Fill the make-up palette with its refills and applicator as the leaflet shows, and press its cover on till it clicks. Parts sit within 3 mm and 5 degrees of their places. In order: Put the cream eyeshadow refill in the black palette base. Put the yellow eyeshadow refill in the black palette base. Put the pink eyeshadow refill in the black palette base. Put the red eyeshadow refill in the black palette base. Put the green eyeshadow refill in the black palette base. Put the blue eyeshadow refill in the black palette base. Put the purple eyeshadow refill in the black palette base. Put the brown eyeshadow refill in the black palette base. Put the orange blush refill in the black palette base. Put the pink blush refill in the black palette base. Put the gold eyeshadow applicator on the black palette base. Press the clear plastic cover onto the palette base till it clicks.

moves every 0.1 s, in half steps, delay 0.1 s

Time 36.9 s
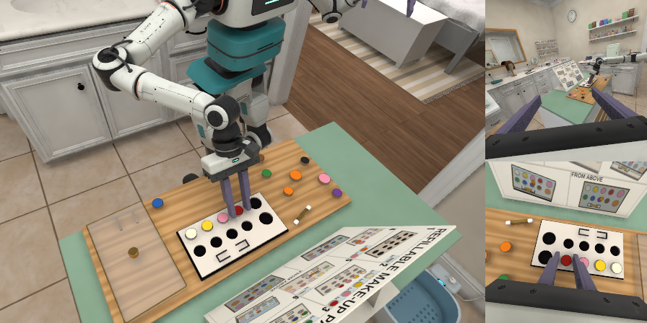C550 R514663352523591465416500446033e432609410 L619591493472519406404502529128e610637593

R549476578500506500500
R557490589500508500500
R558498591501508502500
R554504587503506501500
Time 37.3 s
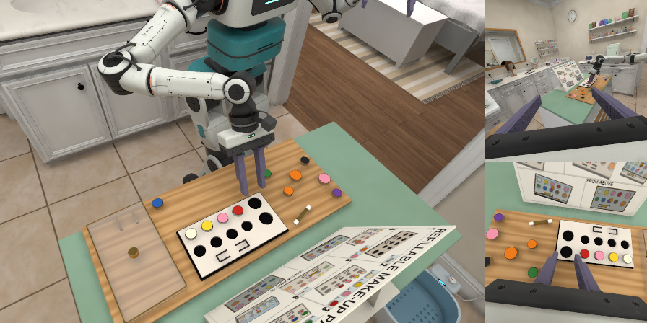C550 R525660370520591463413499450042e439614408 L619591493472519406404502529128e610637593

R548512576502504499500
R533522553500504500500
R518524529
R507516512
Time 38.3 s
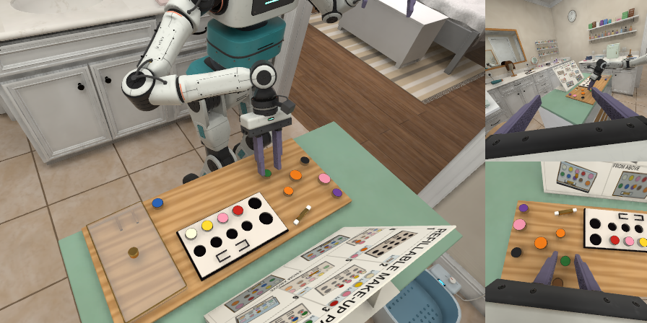C550 R533664383519591463412500453042e447621407 L619591493472519406404502529128e610637593

R500512500
R500524500
R498528501
R497522499
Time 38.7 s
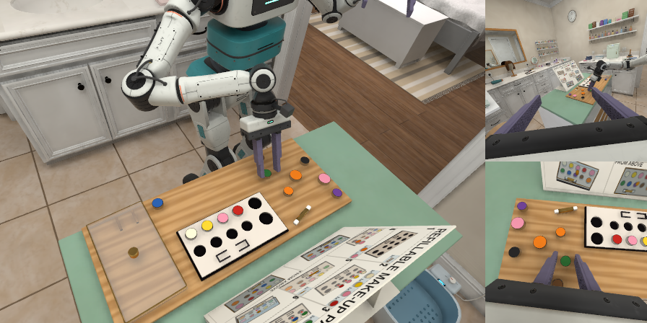C550 R533669383519591463412500453042e446622408 L619591493472519406404502529128e610637593

R499512498
hold
hold
R501500502500500500460
R500500500500500500460
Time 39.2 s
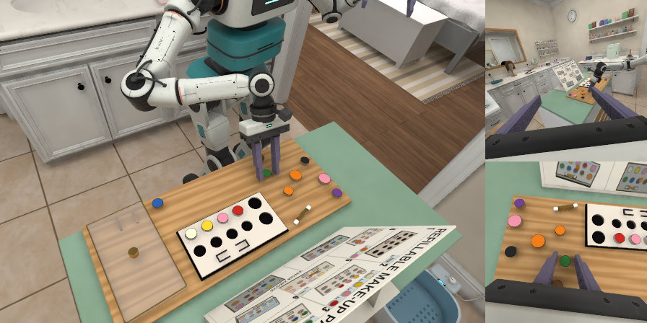C550 R533670382519591463412500453042e446622408 L619591493472519406404502529128e610637593

R500500500500500500460
R500500500500500500472
R500496500
R499476498
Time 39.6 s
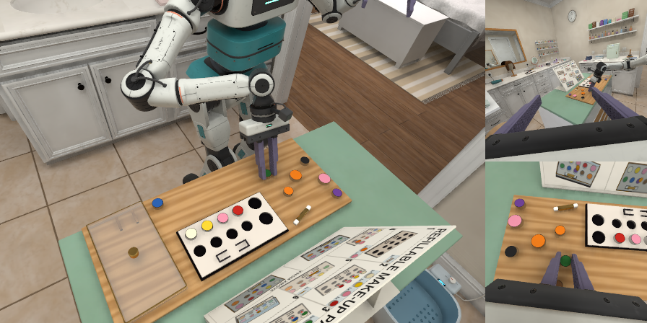C550 R533669383519591463412500453026e446622408 L619591493472519406404502529128e610637593

R493452492
R480440472500504500500
R463442449500508500500
R450460429500510500500
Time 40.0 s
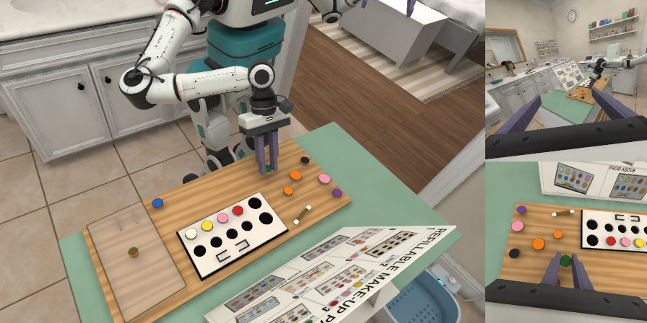C550 R530659378519591463411500455026e444617406 L619591493472519406404502529128e610637593

R443480419500510500500
R441494416500510500500
R440498414500510500500
R438500415500510500500
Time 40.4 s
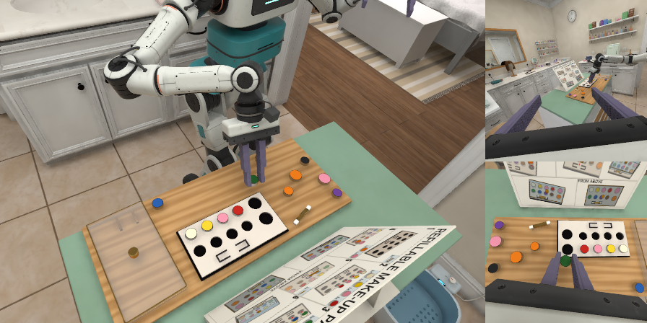C550 R516655358516591462407500462026e436610408 L619591493472519406404502529128e610637593

R438500415498510501500
R440498414497510499500
R440498414497512499500
R439502417498512501500
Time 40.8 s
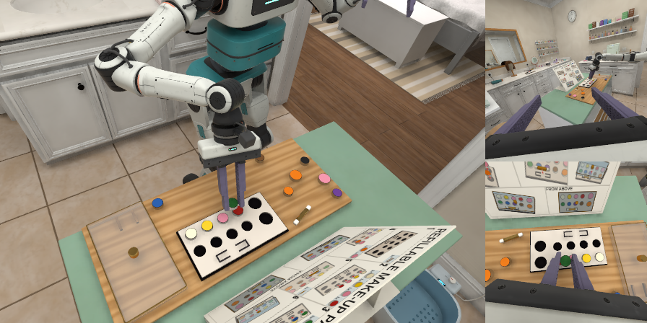C550 R504655342513591461405500469026e433608409 L619591493472519406404502529128e610637593

R442506418498510501500
R448518426498508501500
R458530439498508501500
R473538462498506501500
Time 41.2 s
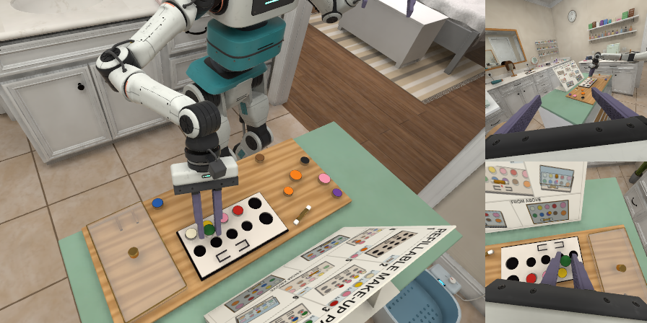C550 R491659324510591460403500476026e436609407 L619591493472519406404502529128e610637593

R489536483
R498522496
hold
hold
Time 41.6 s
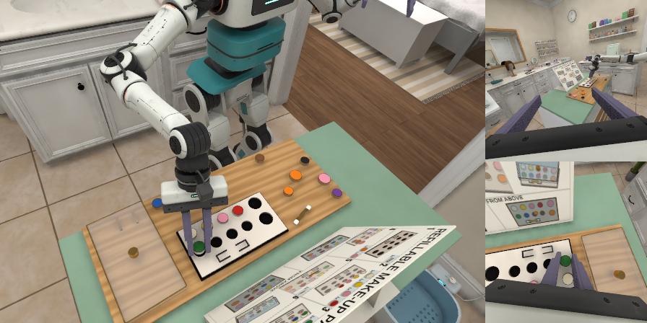C550 R489664321509591459403500477026e437610408 L619591493472519406404502529128e610637593

hold
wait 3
R502506499
R503512501
R501514502
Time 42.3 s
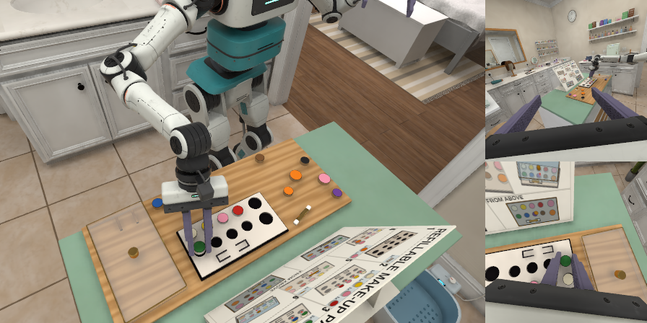C550 R490665321509591459403500477026e437611408 L619591493472519406404502529128e610637593

R500512500
R500512500
R500514500
hold
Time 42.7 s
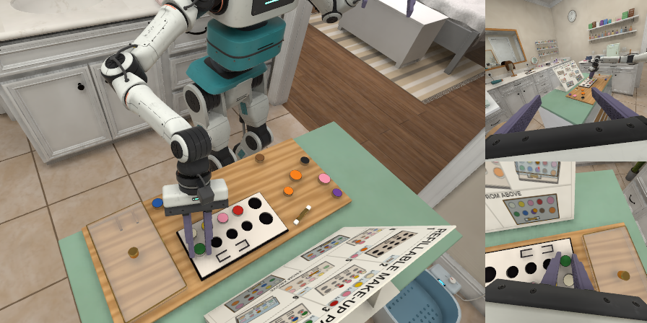C550 R490668322509591459403500477026e437612408 L619591493472519406404502529128e610637593

R500504500
hold
hold
R500500500
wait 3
R500500500500500500510
R500500500500500500507
hold
hold
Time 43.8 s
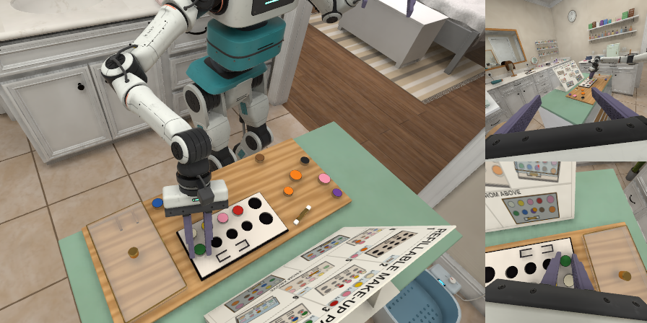C550 R490668322509591459403500477026e437612408 L619591493472519406404502529128e610637593

hold
hold
R498494501500502500500
R496474505500504500500
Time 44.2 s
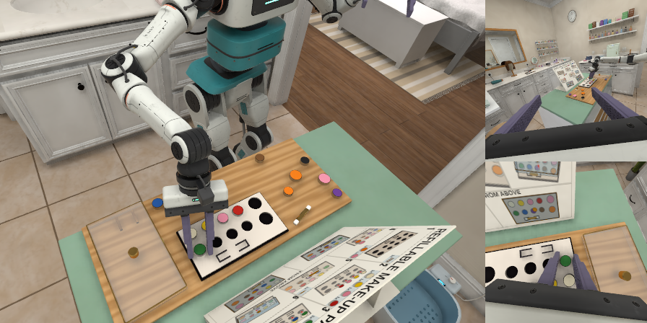C550 R490667322509591459402500478033e437611408 L619591493472519406404502529128e610637593

R489460513500510500509
R475464525500522500500
R464476535500532500500
R462486539500534500500
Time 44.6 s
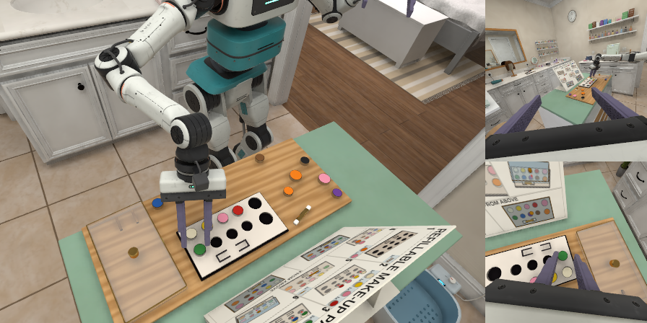C550 R485660327503591458400500493042e432607409 L619591493472519406404502529128e610637593

R460494540502534499500
R460498540502534499500
R460498540500536500500
R460500540501536502500
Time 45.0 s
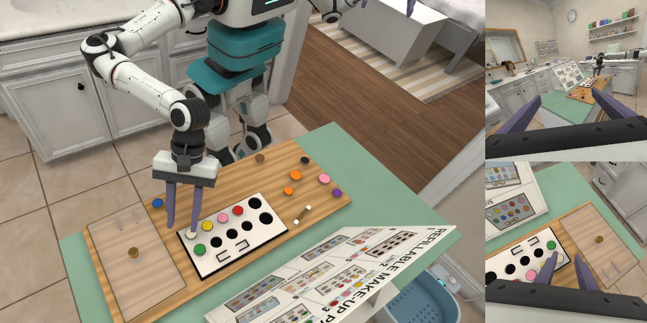C550 R476659335492591458402500519042e425601413 L619591493472519406404502529128e610637593

R460500540503534501500
R460502540502534499500
R460502540500534500500
R460504540500536500500
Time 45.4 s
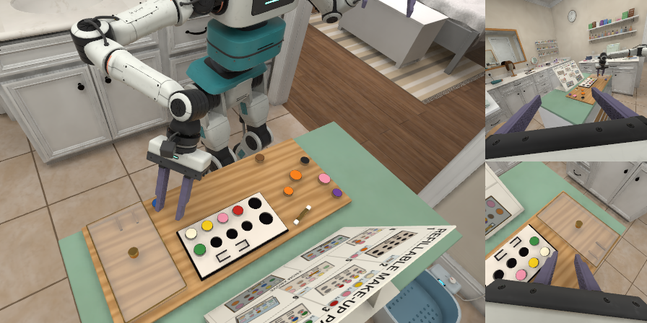C550 R467659344482591462410500544042e421594416 L619591493472519406404502529128e610637593

R462506539502534499500
R464508535502530499500
R471514530503526501500
R481520519503518501500
